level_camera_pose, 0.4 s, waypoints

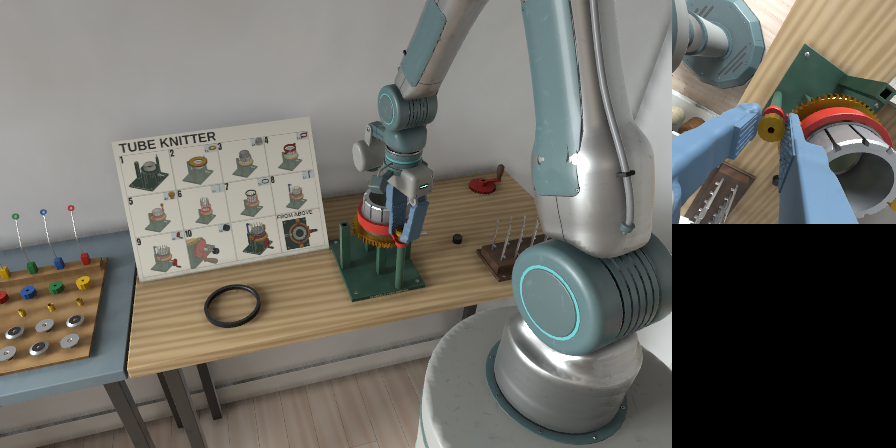R 106 573 753, 0 100 -1, -51 1 86, 25. Base. Camera 727, -2 60 80, 100 3 0
R526643438500600499449501586025 B500500500

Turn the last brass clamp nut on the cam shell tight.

R529643439500600499539501592000 B500501500
